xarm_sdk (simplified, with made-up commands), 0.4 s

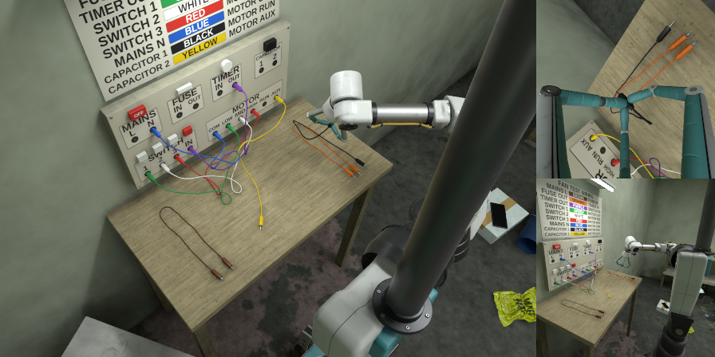R 521 -460 114, 31 -30 -90, -15 92 -36, 5, tips 0 -4 163, 11 4 168, -11 4 167. Base. Camera -17 295 1036, 44 -41 -80, -66 -75 1
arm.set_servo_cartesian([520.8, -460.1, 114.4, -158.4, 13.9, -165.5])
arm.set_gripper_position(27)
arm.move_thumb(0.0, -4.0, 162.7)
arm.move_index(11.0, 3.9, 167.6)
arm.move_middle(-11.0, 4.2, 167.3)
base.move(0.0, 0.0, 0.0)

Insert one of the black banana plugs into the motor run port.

arm.set_servo_cartesian([597.3, -414.8, 120.0, -140.6, 8.1, -116.1])
arm.set_gripper_position(0)
arm.move_thumb(0.0, -2.4, 162.7)
arm.move_index(0.5, 0.3, 161.7)
arm.move_middle(1.0, 1.2, 160.3)
